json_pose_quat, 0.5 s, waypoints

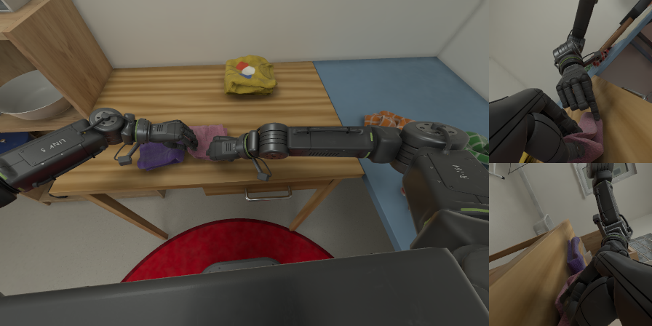R 442 45 800, 42 30 -86, -6 95 30, 0, tips 18 37 68, 15 40 104, 5 37 63, -9 33 55, -19 32 51. L 468 109 828, 8 -53 -85, 5 85 -52, 6, tips 10 -25 104, 18 -43 106, 3 -43 108, -11 -40 103, -24 -40 92. Base. Head -6 57. Camera 123 -6 1263, 54 -5 -84, -10 -100 0
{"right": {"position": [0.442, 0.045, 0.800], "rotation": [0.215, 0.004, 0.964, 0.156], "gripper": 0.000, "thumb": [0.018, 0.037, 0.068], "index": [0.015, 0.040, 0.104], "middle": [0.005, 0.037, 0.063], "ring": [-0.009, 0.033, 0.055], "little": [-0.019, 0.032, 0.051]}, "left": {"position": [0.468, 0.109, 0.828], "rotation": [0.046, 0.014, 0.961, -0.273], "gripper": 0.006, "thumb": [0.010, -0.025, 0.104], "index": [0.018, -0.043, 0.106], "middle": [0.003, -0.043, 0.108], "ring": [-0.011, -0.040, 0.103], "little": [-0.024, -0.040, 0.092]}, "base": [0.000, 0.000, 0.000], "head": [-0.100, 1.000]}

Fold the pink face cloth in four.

{"right": {"position": [0.445, 0.045, 0.796], "index": [0.015, 0.041, 0.105], "little": [-0.019, 0.032, 0.050]}, "left": {"gripper": 0.000, "thumb": [0.015, -0.052, 0.094], "index": [0.015, -0.026, 0.098], "middle": [0.004, -0.031, 0.101], "ring": [-0.011, -0.038, 0.102], "little": [-0.023, -0.041, 0.092]}, "head": [-0.100, 0.998]}
